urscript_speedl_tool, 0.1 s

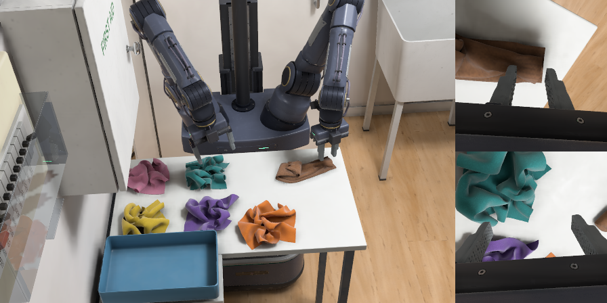R -95 1174 1323, 18 98 1, 91 -17 37, 100. L 258 1244 1373, 0 100 0, 93 0 37, 36. Base. Camera 2169, -3 66 75, 100 5 0

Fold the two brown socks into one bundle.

speedl(in_tool([-0.003, 0.007, 0.004, 0.00, 0.00, 0.00]), a=5) # right
rq_move(23) # right
speedl(in_tool([-0.015, -0.016, 0.051, 0.00, 0.00, -0.04]), a=5) # left
rq_move(182) # left
set_base([0.000, 0.000, 0.00])
